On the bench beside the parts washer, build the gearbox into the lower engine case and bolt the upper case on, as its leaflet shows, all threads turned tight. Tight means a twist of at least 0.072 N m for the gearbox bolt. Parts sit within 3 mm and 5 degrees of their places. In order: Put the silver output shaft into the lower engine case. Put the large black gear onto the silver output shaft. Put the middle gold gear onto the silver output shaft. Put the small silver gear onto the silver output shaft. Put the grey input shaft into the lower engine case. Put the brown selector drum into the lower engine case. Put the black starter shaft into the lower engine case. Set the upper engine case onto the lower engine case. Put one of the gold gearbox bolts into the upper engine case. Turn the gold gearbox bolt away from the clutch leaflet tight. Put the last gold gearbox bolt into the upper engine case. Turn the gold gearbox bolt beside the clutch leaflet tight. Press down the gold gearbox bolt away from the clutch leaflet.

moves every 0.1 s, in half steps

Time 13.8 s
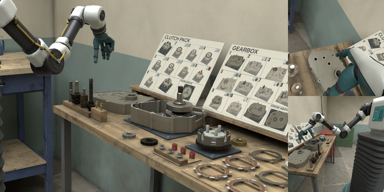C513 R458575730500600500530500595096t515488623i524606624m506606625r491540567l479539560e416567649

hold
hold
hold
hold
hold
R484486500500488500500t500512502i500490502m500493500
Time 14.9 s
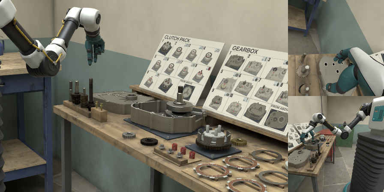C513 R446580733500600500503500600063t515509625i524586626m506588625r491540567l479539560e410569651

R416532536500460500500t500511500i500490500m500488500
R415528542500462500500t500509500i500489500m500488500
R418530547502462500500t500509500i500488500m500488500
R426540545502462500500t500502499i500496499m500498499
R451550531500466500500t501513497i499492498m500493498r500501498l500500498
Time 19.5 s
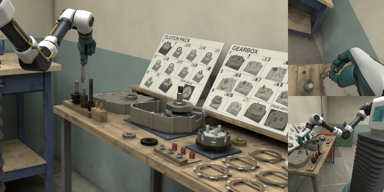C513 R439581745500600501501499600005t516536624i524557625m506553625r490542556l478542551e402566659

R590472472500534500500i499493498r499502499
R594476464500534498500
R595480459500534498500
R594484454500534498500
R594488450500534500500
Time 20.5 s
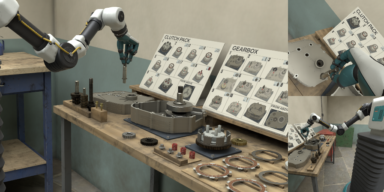C513 R488576721501600501558499582004t516536624i525557625m506553625r490543555l478542551e429561644

R582498430498534500500
R578498429500534500500
R574500428500534498500
R566504428500534498500
R559504433500536498500
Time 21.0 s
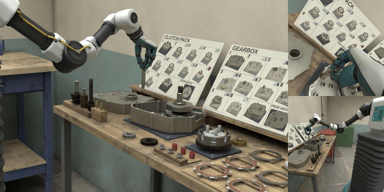C513 R508577703501600501580498561004t516536624i525557625m506553625r490543555l478542551e438559632

R546512442500534500500
R535524453498534500500
R523544467498532500500
R513562481500530498500i498493497m500497499
R505570489500526498500
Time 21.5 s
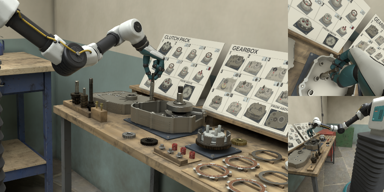C513 R515589694501600501593498536004t515536624i525556625m506554625r490543555l478542551e439561628

R498568493500524498500
R497546497499516498500
R496518499498508500500
R498498500500502500500
R496494499
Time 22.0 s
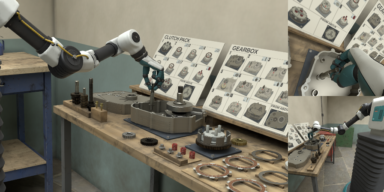C513 R516597694502600500596499527004t515536624i524556625m506554625r490543555l478542551e435563630

hold
hold
R496494499500500498500
R497494497501500496500
R497496497501500496500
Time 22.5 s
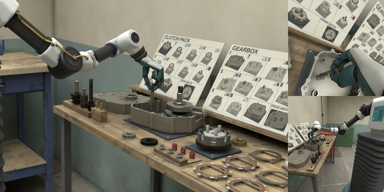C513 R515597694503600501596497527004t515536624i524556625m506554625r490543555l478542551e435564629

R497496497501500496500
R497496497501500496500
R497496497501500496500
hold
hold
R496496499
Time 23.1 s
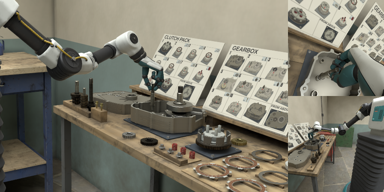C513 R516598693505600501596494527004t515536624i524556625m506554625r490543555l478542551e434565628

R499500498
R499502498
R499502498
R499502498
R499502498
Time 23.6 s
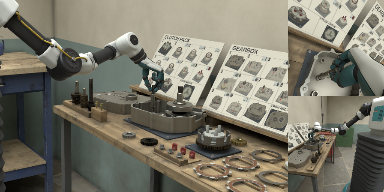C513 R516599693505600501596494527004t515536624i524556625m506554625r490543555l478542551e434565628

R496502499
R496504499
R496506499
R498504500
R496500499
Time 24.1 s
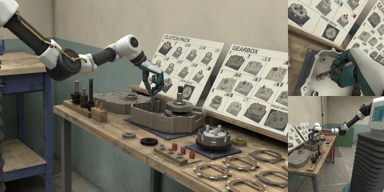C513 R516602693505600501596495527004t515536624i524556625m506554625r490543555l478542551e434566628

hold
hold
hold
R497502497
R496510499
R496512499
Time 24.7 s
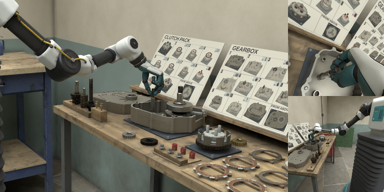C513 R516603693505600501596495527004t515536624i524556625m506554625r490543555l478542551e433566628

R496506499
hold
Rt501510498i497492497
hold
hold
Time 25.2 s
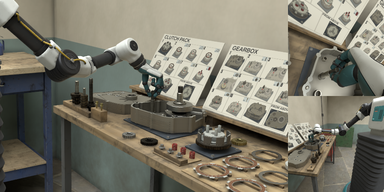C513 R516605693505600501596495527005t515535624i524557625m506554625r490543555l478542551e433566628

R498496500
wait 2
Rt500505498i499496498m500499499
Rt500499500i500499500m500499500
Rt500498500i500502500m500502500
R497492497500502498500t500496500i500504500m500504500
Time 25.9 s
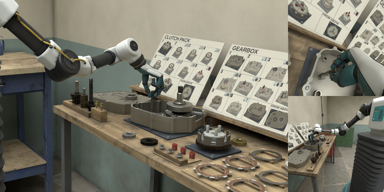C513 R516605693505600501596494527007t515534624i524558626m506554625r490543555l478542551e433566628

R497472497500510498500t500490500i500510500m500512500r500499502l500499501
R497448497500522500500t500479500i500521500m500524500r501496503l501497503
R493432488500530502500t500472500i500528500m500528500r500499505l500499504
R491436473500536502500m500521500r500499504l501499503
R489468448500538502500m500513500r500500506l501499505
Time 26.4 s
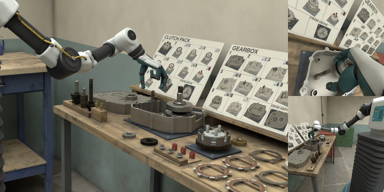C513 R515594691505600500600495508066t515505625i524588626m506585625r490541560l478540555e434564630

R486504428500538502500i500503500
R486528418500538502500r500500504l500500503
R488528418500538502500
R489526421500538502500l500500501
R489526421500538502500
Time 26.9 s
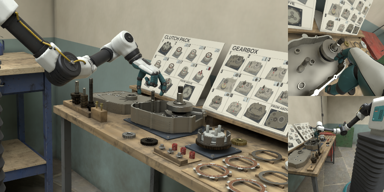C513 R513598674504600499597496477074t515502624i524591626m506591626r490540566l478539559e435568617

R490522419500538502500t500501500
R490518419501538502500
R492516419501536502500
R494514420500536502500
R494512420500538502500
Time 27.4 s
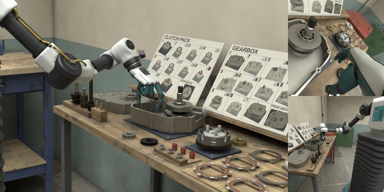C513 R511604653502600499585498447074t515502624i524591626m506591626r490540566l478539559e438566602

R494510418500538502500
R496510418502538500500
R496510420502538500500
R498514421500538502500
R498520427500538502500
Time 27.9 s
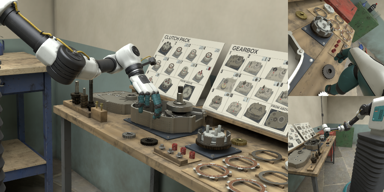C513 R511609631501600500560499420074t515502624i524591626m506591626r490540566l478539559e443558588

R498534444500534500500
R498542467500528500500
R497530487500518502500
hold
hold
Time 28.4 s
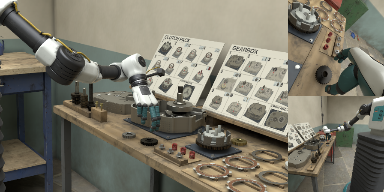C513 R511616622500600500542500409074t515502624i524591626m506591626r490540566l478539559e442559588

hold
R498514500
R500534500
R500548502
R501550502
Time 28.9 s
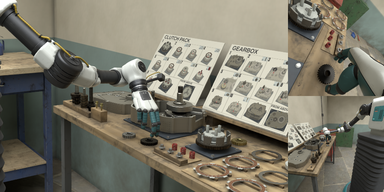C513 R511622622500600500542500409074t515502624i524591626m506591626r490540566l478539559e440563592

R500546502
R498538501
R496520501
hold
R498496500
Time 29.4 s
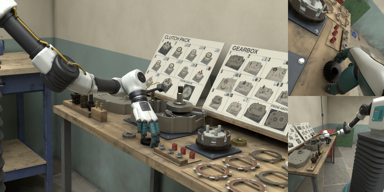C513 R511631623500600500542500409074t515502624i524591626m506591626r490540566l478539559e436567597

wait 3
R498496501
hold
R500496502
hold
hold
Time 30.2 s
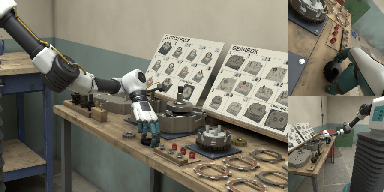C513 R511631623500600500542500409074t515502624i524591626m506591626r490540566l478539559e437567597

hold
Rt500505500i500496500m500495500
hold
Rt500505500i500496500m500495500
Rt500504500i500496500m500495500
Rt500504500i500496500m500495500
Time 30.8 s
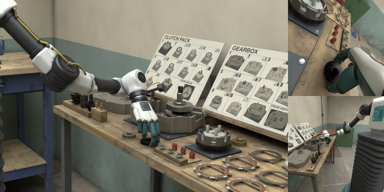C513 R511631623500600500542500409060t515509624i524585626m506584626r490540566l478539559e436567597

Rt500504500i500496500m500495500
Rt500504500i500496500m500495500
Rt500504500i500495500m501500500
Rt500502500i500499500m500498499
Rt500510499i500496499m500494498r500500498l500501499
Rt501518498i499493499m500490498r500500497l501500497
Rt501521497i499491499m500490498r500500497l501501497
Rt501521497i499490499m500489498r500500497
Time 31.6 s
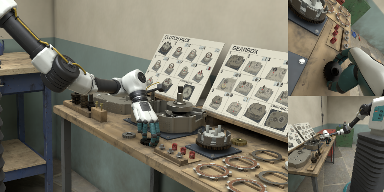C513 R511631623500600500542500409053t515513624i524581625m506580625r490540563l479539557e436567597

Rt501521497i499489499m500488498r500500497l501501498
R498492501500498498500r500500497l500500498
R498474501500490498500i499490499r500500497l500500498
R499452504500480500500
R500434516498470500500r500501497l500501498
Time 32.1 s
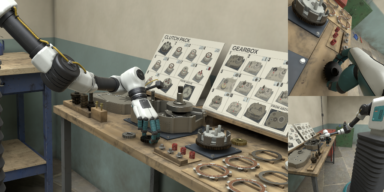C513 R512627623501600500548500412052t515513624i524580625m506580625r490540559l479540554e438565592

R498428531500464500500
R502432550500462500500
R504440563500462500500r499501499l500501499
R504452573500462500500
R505456576500460500500
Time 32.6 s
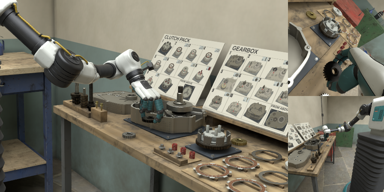C513 R512612636501600500574499433052t515513624i524580625m506580625r490542557l478542552e441562590

R505460578500460500500r500501499l500500499
R504460580500462500500
R504462582500462500500
R504460582500462500500
R503458583500462500500
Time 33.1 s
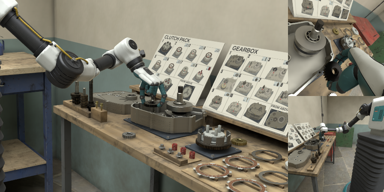C513 R514604654500600499591499458052t515513624i524580625m506580625r490543556l478542551e439565603

R503458583502460500500
R505456584502460499500
R505456584500462498500
R503452585500462498500
R502454587500462500500
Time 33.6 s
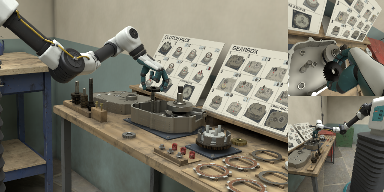C513 R516593678500600500600500495052t515513624i524580625m506579625r490543556l478542551e438564620

R503466585502462500500
R500484579502464500500t502522496
R500512549500468498500
R499532520500476498500
R498530500500486498500
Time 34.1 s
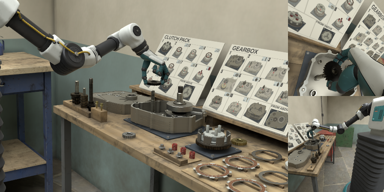C513 R516593694500600499597500524052t516513624i524581625m506580625r490543556l478542551e436561632

hold
hold
hold
hold
hold
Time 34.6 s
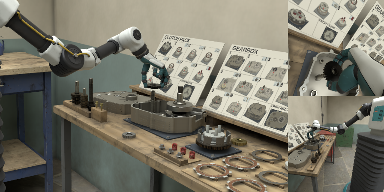C513 R516595694501600500597499526052t516513624i524581625m506580625r490543556l478542551e436562631

hold
R495496497
hold
R497494497
hold
hold
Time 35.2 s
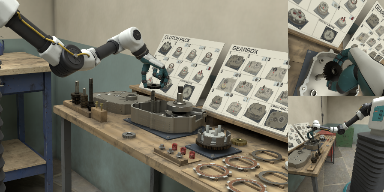C513 R516595694501600500597499526052t516513624i524581625m506580625r490543556l478542551e436562630

hold
R494500499
R495506497
R495508497
R496506499
R496508499
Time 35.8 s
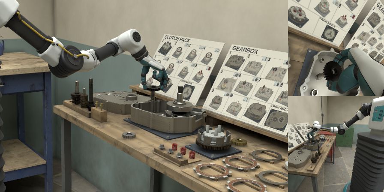C513 R516597693501600500597499526052t516513624i524581625m506580625r490543556l478542551e435563630

R496512499
R496518499
R496524499
R496528499
R497528497
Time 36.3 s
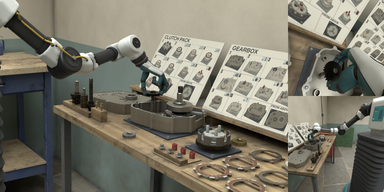C513 R516604693501600500597499526052t516513624i524581625m506580625r490543556l478542551e434564630

R496520499t500521497
R499516498
R498520500
R496526499
R496530499
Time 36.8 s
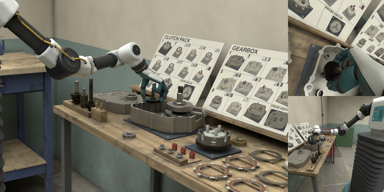C513 R516611693501600500597499526052t516513624i524580625m506580625r490543556l478542551e433565631

R497532497
R497532497
R496530499
R496520499
R496510499
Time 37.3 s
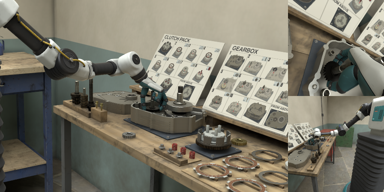C513 R516620693501600500597499526052t516513624i524580625m506580625r490543556l478542551e431566633

hold
hold
hold
R498496500t500511499i499495500m500494499
Rt500499500i500499500m500499500
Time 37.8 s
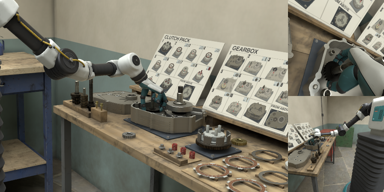C513 R516620693501600500597499526053t515512624i524581625m506580626r490543556l478542551e431566633

Rt500498500i500502500m500502500
R497494497t500497500i500504500m500504500
R497476497500506500500t500492500i500510500m500510500r500499502l500499501
R497454497500514500500i500507500r500497503l501497503
R496432499500520500500t500496500m500505500r500498506l501498505
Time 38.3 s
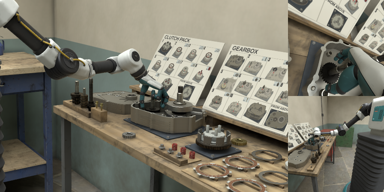C513 R516615693501600500598499520071t515504625i524590625m506590626r490540558l478539553e431566633

R496420501500524500500r500499504
R489406503500528500500r500500503
R480400505500530502500r500500502l500501503
R456410509500530502500r500500502
R435428512500530502500r500500502l500500502
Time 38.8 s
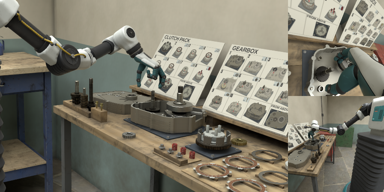C513 R510593695500600500600500495071t515504625i524590625m506590626r490540564l478540558e432563637

R436454508500524500500r500500502
R454470503500518500500r500500502l501500501
R476486498500510502500l501500501
hold
hold
